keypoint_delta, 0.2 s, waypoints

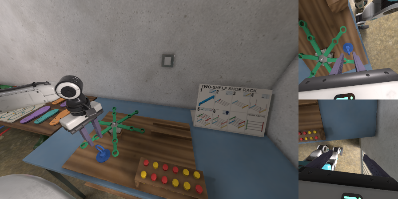R 393 232 -16, 0 100 0, 90 0 -44, 128. L -243 396 278, 0 100 0, -45 0 -89, 36. Base. Camera 552, 0 55 84, 100 0 0

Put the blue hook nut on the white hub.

R500500500 L500501500501500500500500500 B500500500
